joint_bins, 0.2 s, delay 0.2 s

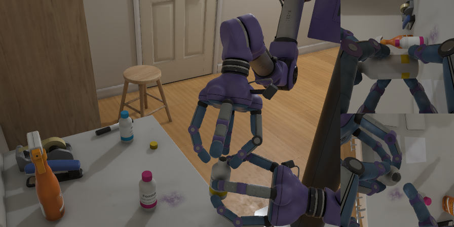R joints 34 -10 93 38 -113 110, 762 -136 176, 57 20 -80, 34 -94 2, 40, tips 0 -30 179, 145 0 159, 0 30 178, -142 0 161. L joints 38 -11 45 103 -74 -31, 765 -128 105, 33 -94 -3, -67 -21 -71, 53, tips 0 39 177, 35 5 176, -4 -33 176, -34 -4 177. Camera 1252 100 623, -68 -51 -53, -60 80 -1

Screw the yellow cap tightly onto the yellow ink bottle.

132 132 132 139 115 137 52 128 128 128 128 128 128 128 128 128 127 128 128 128 128 128 128 128 128 49 128 128 128 128 127 128 128 128 128 128 129 128
